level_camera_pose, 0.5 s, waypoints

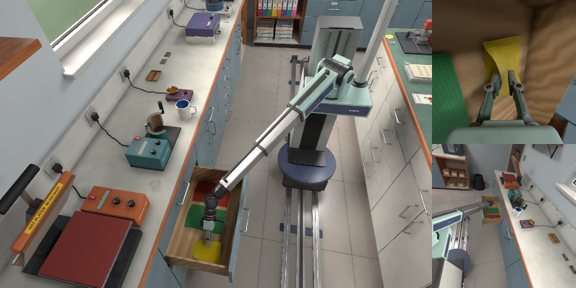R -130 1407 557, -11 74 -66, -12 -67 -73, 16. Base. Camera 1921, -5 75 66, 100 6 0
R468852389489574434488433427016 B500500500

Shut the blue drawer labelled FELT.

R470845397486575436484434426016
